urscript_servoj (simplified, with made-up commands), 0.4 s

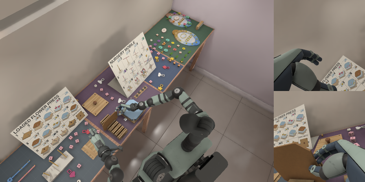R joints 85 18 61 83 -15 10 -10, 572 123 103, -7 94 -34, 100 7 0, 13, tips 13 26 104, 20 52 105, 5 52 105, -8 34 55. L joints 156 101 83 139 73 15 -54, 421 370 386, 71 0 -71, -71 -1 -71, 63, tips 12 -1 105, 20 -77 105, 5 -77 106, -8 -34 55. Torso joints 673. Base. Camera 29 432 1407, 40 -36 -84, -62 -78 4
right: servoj([1.4909, 0.3170, 1.0594, 1.4542, -0.2614, 0.1808, -0.1785])
right: rq_move(213)
right: set_thumb([0.013, 0.026, 0.104])
right: set_index([0.020, 0.052, 0.105])
right: set_middle([0.005, 0.052, 0.105])
right: set_ring([-0.008, 0.034, 0.055])
left: servoj([2.7285, 1.7695, 1.4462, 2.4295, 1.2656, 0.2637, -0.9490])
left: rq_move(56)
left: set_thumb([0.012, -0.001, 0.105])
left: set_index([0.020, -0.077, 0.105])
left: set_middle([0.005, -0.077, 0.106])
left: set_ring([-0.008, -0.034, 0.055])
set_torso([0.673])
set_base([0.000, 0.000, 0.0000])

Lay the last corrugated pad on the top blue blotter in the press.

right: servoj([1.4858, 0.3029, 1.0603, 1.4448, -0.2621, 0.1882, -0.1775])
left: rq_move(55)
left: set_thumb([0.013, -0.001, 0.105])
left: set_index([0.020, -0.076, 0.105])
left: set_ring([-0.008, -0.034, 0.056])
